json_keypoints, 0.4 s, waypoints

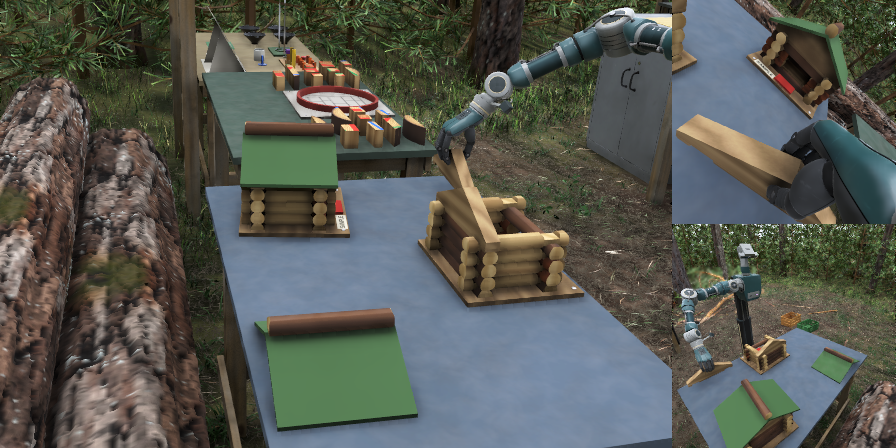R 441 -614 123, 1 -1 -100, 100 -2 1, 26, tips 16 25 124, 21 67 125, 4 66 125, -12 65 122, -28 65 109. Base. Camera 1256 1206 789, -24 -88 -41, -97 24 4
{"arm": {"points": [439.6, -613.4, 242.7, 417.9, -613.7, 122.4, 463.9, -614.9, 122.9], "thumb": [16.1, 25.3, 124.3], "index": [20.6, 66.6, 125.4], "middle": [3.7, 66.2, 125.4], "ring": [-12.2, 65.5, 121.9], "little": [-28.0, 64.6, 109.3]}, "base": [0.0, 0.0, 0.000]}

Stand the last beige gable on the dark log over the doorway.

{"arm": {"points": [439.1, -541.5, 309.9, 423.0, -541.6, 190.0, 454.6, -542.1, 189.9], "thumb": [15.2, 54.3, 114.3], "index": [20.2, 50.1, 120.3], "middle": [4.0, 57.5, 122.3], "ring": [-11.9, 62.1, 121.3], "little": [-27.1, 62.7, 109.3]}, "base": [0.9, 0.0, 0.000]}
